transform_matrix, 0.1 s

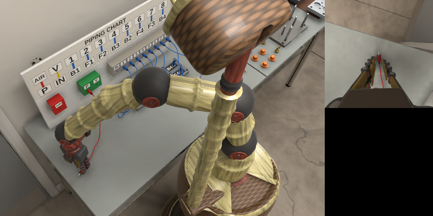R 357 485 41, 0 0 -100, 85 53 0, 22. Base. Camera -272 497 1287, 48 -30 -83, -50 -87 2
matrix: -0.534 0.845 -0.002 0.357 0.845 0.534 0.003 0.485 0.003 0.000 -1.000 0.041; gripper: 0.022
base: 0.000 0.000 0.000

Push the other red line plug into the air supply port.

matrix: -0.534 0.845 0.002 0.360 0.845 0.534 0.006 0.481 0.004 0.005 -1.000 0.026
